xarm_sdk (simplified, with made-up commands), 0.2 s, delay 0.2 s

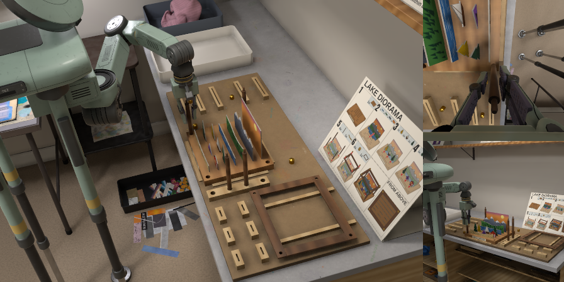R 503 -30 122, 0 0 -100, -99 14 0, 24. Base. Camera 117 -1370 1126, 25 73 -63, 92 -39 -9
arm.set_servo_cartesian([502.5, -30.1, 122.2, 179.7, 0.1, -98.0])
arm.set_gripper_position(171)
base.move(0.0, 0.0, 0.0)

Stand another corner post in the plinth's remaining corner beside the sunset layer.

arm.set_servo_cartesian([502.4, -30.1, 133.8, 179.8, 0.1, -98.0])
base.move(-0.1, -0.1, 0.0)
